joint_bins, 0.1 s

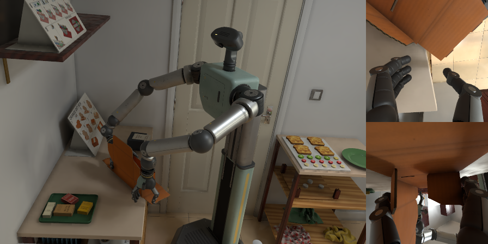R joints 68 35 -129 45 -7 73 -54, 537 -244 894, -22 81 -55, -97 -25 2, 126, tips 0 -83 140, 23 76 145, 0 78 144, -23 80 144. L joints 76 21 -108 78 -62 -8 107, 544 104 893, 2 -5 -100, -76 65 -5, 68, tips 0 44 145, 23 -41 147, 0 -41 147, -23 -41 146. Torso joints 903. Base. Camera 1047 1286 1972, -45 -78 -44, -88 46 8

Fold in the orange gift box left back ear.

128 128 128 128 128 128 128 255 128 128 128 128 128 128 128 128 128 128 128 128 126 130 129 137 132 119 132 137 128 128 128 128 128 128 128 128 128 128 128 128 128 128 128 128
